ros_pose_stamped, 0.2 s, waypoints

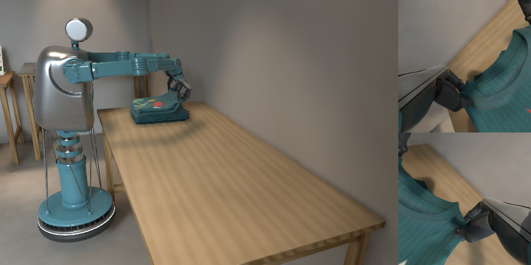R 667 -108 135, -26 0 -97, 97 0 -26, 1, tips 21 33 125, 21 51 126, 4 47 125. L 667 112 134, -26 0 -96, -96 0 26, 2, tips 6 -33 124, 21 -47 124, 9 -54 127. Base. Camera 88 -1925 649, 34 87 -36, 94 -35 3
right_pose: {position: {x: 0.6671, y: -0.1077, z: 0.1351}, orientation: {x: -0.702, y: -0.700, z: 0.093, w: 0.092}}
right_gripper: {position: 0.0012}
right_thumb: {thumb_x: 0.0212, thumb_y: 0.0329, thumb_z: 0.1249}
right_index: {index_x: 0.0212, index_y: 0.0508, index_z: 0.1258}
right_middle: {middle_x: 0.0042, middle_y: 0.0473, middle_z: 0.1249}
left_pose: {position: {x: 0.6671, y: 0.1121, z: 0.1344}, orientation: {x: 0.700, y: -0.702, z: -0.093, w: 0.096}}
left_gripper: {position: 0.0018}
left_thumb: {thumb_x: 0.0063, thumb_y: -0.0333, thumb_z: 0.1239}
left_index: {index_x: 0.0215, index_y: -0.0467, index_z: 0.1245}
left_middle: {middle_x: 0.0095, middle_y: -0.0535, middle_z: 0.1266}
base: {forward: 0.0000, left: 0.0000, turn_left: 0.000}

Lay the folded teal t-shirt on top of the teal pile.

right_pose: {position: {x: 0.6708, y: -0.1081, z: 0.1182}, orientation: {x: -0.700, y: -0.699, z: 0.103, w: 0.102}}
right_gripper: {position: 0.0000}
right_thumb: {thumb_x: 0.0195, thumb_y: 0.0731, thumb_z: 0.1048}
right_index: {index_x: 0.0177, index_y: 0.0232, index_z: 0.1103}
right_middle: {middle_x: 0.0053, middle_y: 0.0355, middle_z: 0.1177}
left_pose: {position: {x: 0.6708, y: 0.1117, z: 0.1186}, orientation: {x: 0.698, y: -0.700, z: -0.103, w: 0.105}}
left_gripper: {position: 0.0000}
left_thumb: {thumb_x: 0.0192, thumb_y: -0.0734, thumb_z: 0.1050}
left_index: {index_x: 0.0181, index_y: -0.0238, index_z: 0.1108}
left_middle: {middle_x: 0.0055, middle_y: -0.0389, middle_z: 0.1179}
